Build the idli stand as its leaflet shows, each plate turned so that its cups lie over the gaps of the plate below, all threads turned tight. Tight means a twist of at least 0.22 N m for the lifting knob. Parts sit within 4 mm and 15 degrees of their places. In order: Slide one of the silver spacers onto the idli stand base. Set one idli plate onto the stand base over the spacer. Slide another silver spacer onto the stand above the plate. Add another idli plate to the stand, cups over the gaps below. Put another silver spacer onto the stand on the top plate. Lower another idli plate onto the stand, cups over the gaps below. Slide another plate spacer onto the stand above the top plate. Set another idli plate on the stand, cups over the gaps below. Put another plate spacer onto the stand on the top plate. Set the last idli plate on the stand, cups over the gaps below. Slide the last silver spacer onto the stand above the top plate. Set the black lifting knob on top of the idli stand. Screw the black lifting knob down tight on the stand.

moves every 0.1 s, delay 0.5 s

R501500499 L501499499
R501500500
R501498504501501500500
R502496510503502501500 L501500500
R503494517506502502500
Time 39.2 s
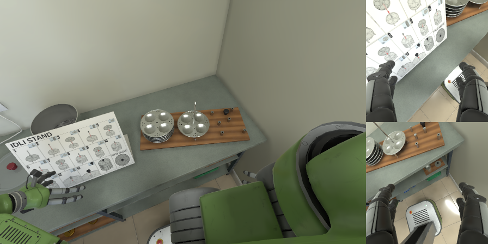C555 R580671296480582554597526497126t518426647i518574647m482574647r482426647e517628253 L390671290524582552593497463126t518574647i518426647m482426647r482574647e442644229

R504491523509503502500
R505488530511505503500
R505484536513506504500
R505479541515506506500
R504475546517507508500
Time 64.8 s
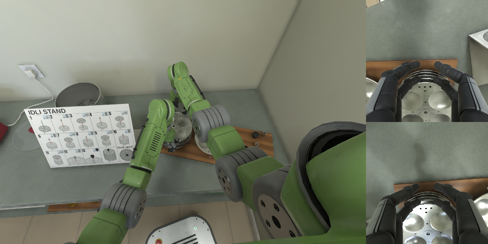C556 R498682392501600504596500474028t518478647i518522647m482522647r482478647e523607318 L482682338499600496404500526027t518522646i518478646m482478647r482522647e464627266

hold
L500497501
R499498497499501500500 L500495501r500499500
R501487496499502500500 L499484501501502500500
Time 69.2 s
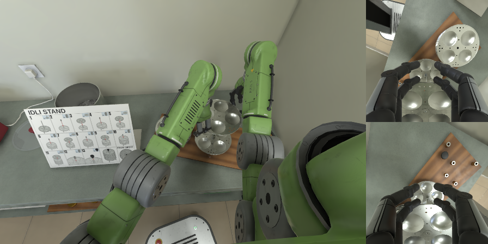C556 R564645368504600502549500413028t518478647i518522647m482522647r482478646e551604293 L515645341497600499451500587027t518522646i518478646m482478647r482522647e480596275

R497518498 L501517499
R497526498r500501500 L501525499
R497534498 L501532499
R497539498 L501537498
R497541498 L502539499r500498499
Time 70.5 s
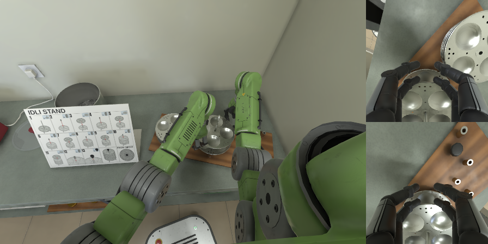C556 R564678368504600501549499413028t518478647i518522647m482522647r482478647e550621291 L515678341496600498451500587027t518522646i518478646m482478647r482522646e480611274

Rm500498499
hold
hold
R502499501t500498500i500503500m500501500r500499500 L496497497t500503500i500497500m500499500r500501500
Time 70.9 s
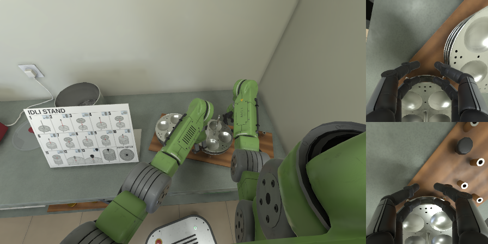C556 R564684368503600501549499413028t518478647i518522647m482522647r482478647e550622290 L515684340496600498451500587027t518522646i518478646m482478646r482522646e480613274

R507495503t500492500i500508500m500508500r500492500 L491494494m500498500r500502500
R508482502501502501500m500509500r500491500 L488483494500499500500i500498500
R507472500501505501500m500507500r500493500 L487473495500497500500m500498500r500502500
R506477496502511500500m500503500r500497500 L478474497500491500500
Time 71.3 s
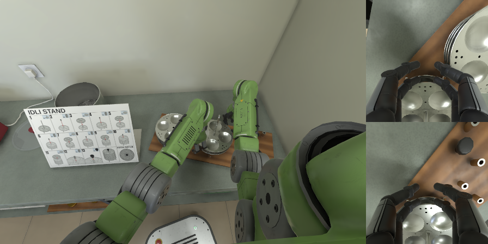C556 R564684368504600502549500413028t518478647i518522647m482522646r482478647e550623290 L515684341497600498451500587027t518522646i518478646m482478646r482522647e480614274

R507489492502516501500 L468484496499485500500
R507498490502519501500 L462491497499481500500
R507499491503520501500 L460493497499480500500
R507501491503520501500 L460495497499480501500
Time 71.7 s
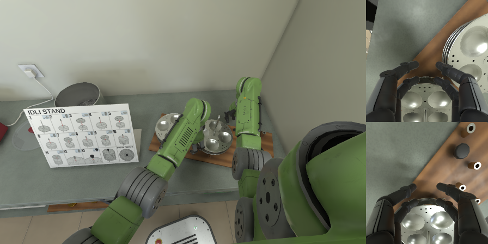C556 R567678369502600502546501411043t518470647i518529647m482529646r482470647e551621291 L511678339497600499449499586033t518525646i518476647m482476646r482524647e477614271

R507500491503519502500 L461495497500480501500
R507500490503519502500 L463495498500481501500
R507499490503520501500 L465495497500482500500
R507500490502520501500 L471496497499485500500
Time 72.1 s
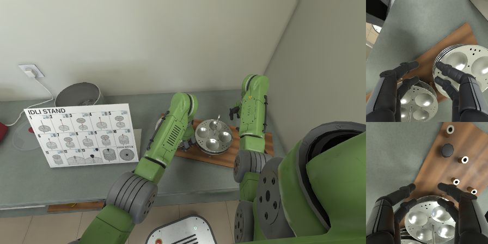C556 R570676366502600505523505403044t518470647i518530647m482530646r482470647e552623288 L497673338498600498430500572033t518525646i518476647m482476646r482525647e470615268

R507500491502519501500 L479496498499489500500
R507500491503519502500 L489498499
R508500491503519502500
R507500491503520502500 L500499499500500501500
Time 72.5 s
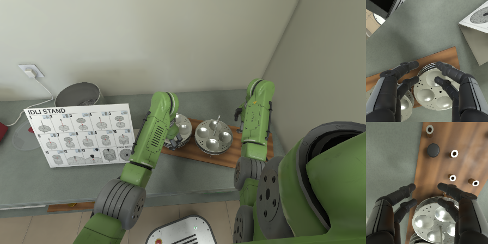C556 R573676363502600509495509401044t518470647i518530647m482530646r482470647e553625284 L482671337499600498413500550033t518525646i518476647m482476646r482525647e463617265

R507499491503520502500 L500499499
R507499490503519502500
R507500490502519502500
R507500491502519502500
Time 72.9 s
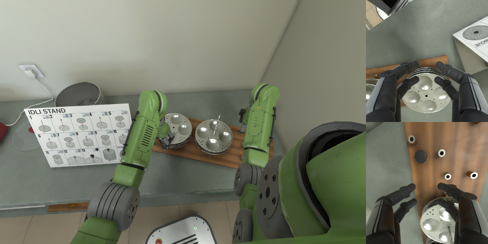C556 R577676360502599512467512406044t518470647i518530647m482530646r482470647e553628280 L477671337499600497409501541033t518525646i518476647m482476646r482525647e461617264

R507500491503520503500
R507500490503519503500
R507500490503519503500
R507500491503519503500
